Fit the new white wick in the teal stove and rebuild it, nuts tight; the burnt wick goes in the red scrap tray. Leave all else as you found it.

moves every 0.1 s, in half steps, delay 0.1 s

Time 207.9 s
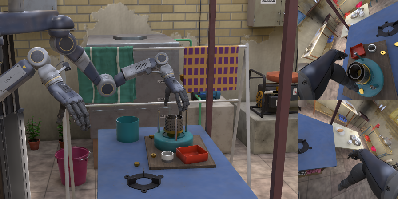C515 R434601555500600500588500452096t515488623i521606624m504606625r487607622l472604602e353593538 L527630702500600500442500581096t515514623i521393624m504393625r488392621l472395601e444606717

L498538501t500496501i500503501m500503500r500504501l500502502
L497538499t500495502m500501500
L497536499t500497501m500503501r500502500l500502501
L497532499t500496502i500502501r500501500
L497524499t500501500i500501500m500502500
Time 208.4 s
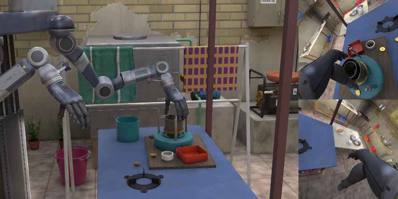C515 R434601555500600500588500452096t515488623i521606624m504606625r487607622l472604602e353593538 L527642702500600500442500581096t515510624i521396625m504394625r488396622l472398604e442608715

L498512501t500501500
L498504501i500499500l499498499
Li500497499
Lt500496501i500496499m500505500r500504500l500505502
Lt500493500r500505500l500505502
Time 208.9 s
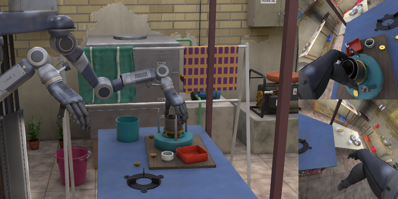C515 R434601555500600500588500452096t515488623i521606624m504606625r487607622l472604602e353593538 L527645702500600500442500581096t515510624i521398625m504397625r488396622l472399604e441609714

Lt500494500m500505500r500505500l500505502
Lt500495500m500505500r500505500l500506502
Lt500494500m500505500r500505500l499506501
Lt500494500m500505500r500505500l499504500
Lt500495501i500502501m500501501r500501500l499490497
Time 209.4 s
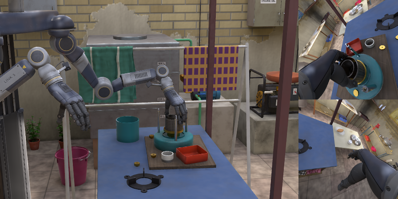C515 R434601555500600500588500452096t515488623i521606624m504606625r487607622l472604602e353593538 L527645702500600500442500581087t515502624i521396625m504403625r488404622l473414610e441609714

Lt499490501i500505501m500503500
Lt500485501i500507502m500505500
Lt500485501m500506500
Lt500484501i500505502m500508500r500501500l500499500
Lt500485501
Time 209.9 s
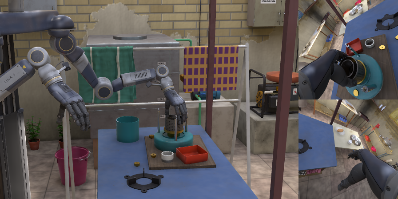C515 R434601555500600500588500452096t515488623i521606624m504606625r487607622l472604602e353593538 L527645702500600500442500581084t515500625i521398626m504403625r488405622l473406607e441609714

Li500507502
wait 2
L497486499
L497476499
L498472501
L497474502
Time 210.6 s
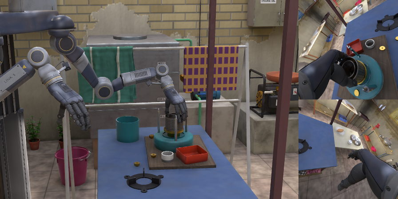C515 R434601555500600500588500452096t515488623i521606624m504606625r487607622l472604602e353593538 L527643702500600500442500581084t515501625i521399626m504404625r488406622l473406607e441609715

L498482501
L497494499
hold
Li499505501
L497494499
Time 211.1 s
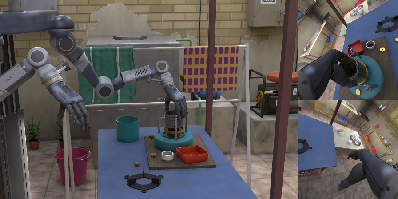C515 R434601555500600500588500452096t515488623i521606624m504606625r487607622l472604602e353593538 L527640702500600500442500581084t515501625i521399626m504404625r488406622l473406607e442608715

L497474499
L496448500
L487428494500502500500e510486512
L472422485
L450440473500502500500
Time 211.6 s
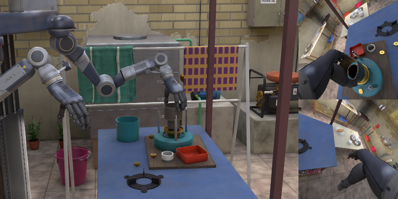C515 R434601555500600500588500452096t515488623i521606624m504606625r487607622l472604602e353593538 L526628701500600501442500582084t515501624i521399626m504404625r488406622l473406607e443606717

L430470461
L416500454498504501500
L411518450
L410526448499504503500
L410528451
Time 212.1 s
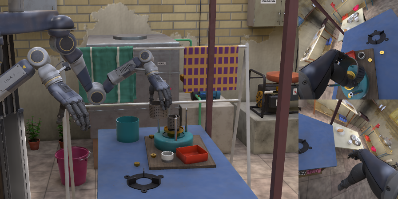C515 R434601555500600500588500452096t515488623i521606624m504606625r487607622l472604602e353593538 L505625690500600500444500583084t515501624i521399626m504404625r488406622l473406607e433615712

L410528451499504503500
L412530451
L416538454500504500500
L423550456500504500500t500482500m501505500
L438568466
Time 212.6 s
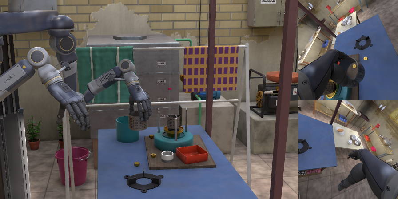C515 R434601555500600500588500452096t515488623i521606624m504606625r487607622l472604602e353593538 L482635676499600500447500585084t515501624i521399626m504404625r488406622l473406607e410624700

L457586477498502501500
L476598489
L492600498
L498588501
L499572503
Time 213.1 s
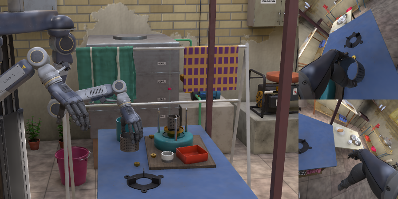C515 R434601555500600500588500452096t515488623i521606624m504606625r487607622l472604602e353593538 L474659671498600499448500585084t515501624i521399626m504404625r488406622l473406607e391625688

L499548503
L498528501t501487501i499503501m501504500
L498512501t500496500i500501500m500501500
Lt500501500i500499500m500499500r500499500l500499500
Lt500502500i500498499m500498500r500497500l500498499
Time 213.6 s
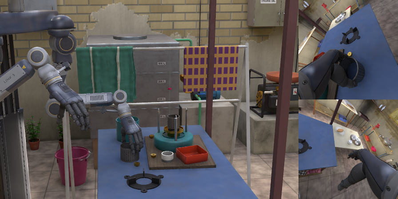C515 R434601555500600500588500452096t515488623i521606624m504606625r487607622l472604602e353593538 L474669671499600499448500585086t515502624i521399626m504404625r488406622l473406607e389624687

L498498501t500503500i500496498m500496500r500496500l500497499
Lt500503500i500494498m500495500r500495500l500496498
Lt500510498i500488494m500491499r500491500l500493497
Li500487493r500491500l499492496
Lt500505499i500493496r500493499
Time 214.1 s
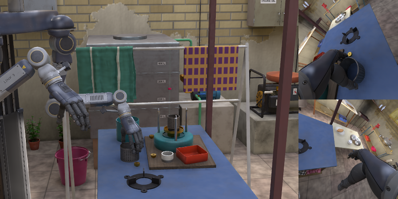C515 R434601555500600500588500452096t515488623i521606624m504606625r487607622l472604602e353593538 L474669671499600499448500585096t515511623i521392623m504396625r488397622l473400605e389624687

Li500501500m500498500
Li500505503l500498499
hold
hold
Li500502501
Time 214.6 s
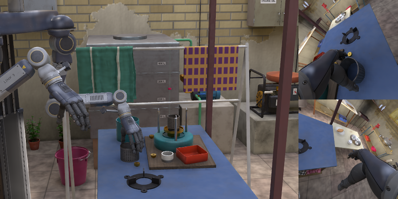C515 R434601555500600500588500452096t515488623i521606624m504606625r487607622l472604602e353593538 L474669671499600499448500585096t515514622i521392623m504393625r488392621l472395602e389624687

hold
hold
hold
L499500503
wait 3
L498474501
L499446503
L506422506
